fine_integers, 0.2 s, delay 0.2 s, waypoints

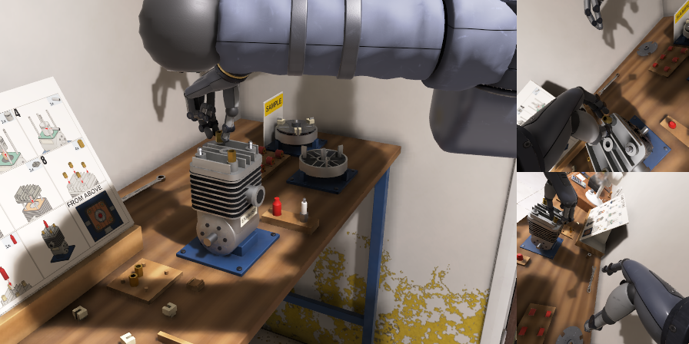R 601 -325 1093, 0 0 -100, 48 88 0, 96, tips 15 -12 123, 24 104 125, 7 106 125, -10 40 66, -21 39 59. L 492 -63 1017, 0 0 -100, -87 49 0, 18, tips 15 -30 124, 23 -64 125, 7 -63 125, -10 -40 66, -21 -40 59. Base. Camera 176 841 1380, 24 -88 -42, -97 -25 -1
60087,-32509,109256,7792,30431,-75,9600,1528,-1215,12272,2364,10356,12505,650,10578,12525,-975,4040,6588,-2095,3927,5936,49172,-6293,101691,15871,-27050,8,1826,1481,-3027,12420,2334,-6388,12510,655,-6319,12468,-1014,-3999,6574,-2141,-3959,5908,0,0,0

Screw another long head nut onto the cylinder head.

60054,-32555,109252,7779,30405,-97,9600,1521,-1222,12269,2363,10581,12353,655,10601,12528,-972,4017,6510,-2063,3928,5935,49098,-6520,101758,26266,-17257,-34,1810,1405,-3134,12427,2430,-6390,12510,658,-6323,12470,-1022,-4085,6564,-2171,-3970,5830,-78,0,0
